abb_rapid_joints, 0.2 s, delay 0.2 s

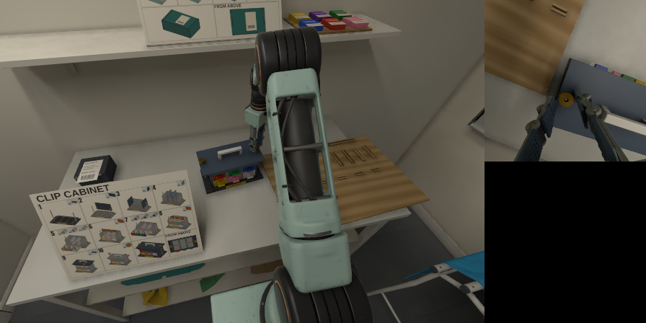R joints 3 46 -7 79 7 55 126, 614 -75 152, 0 0 -100, -67 74 0, 36. Torso joints 424. Base. Head -12 47. Camera -3 118 740, 66 -14 -73, -21 -98 0
MoveAbsJ [2.8,46.0,-7.4,79.3,6.7,54.9,126.4], vmax, fine, tool0;
g_MoveTo 36.4;
Set_torso [424.0];
Set_base [0.0,0.0,0.0];
Set_head [-12.1,47.2];

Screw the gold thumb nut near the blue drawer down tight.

MoveAbsJ [8.0,45.8,1.2,79.6,-1.3,54.4,100.7], vmax, fine, tool0;
Set_base [-0.1,0.1,0.0];
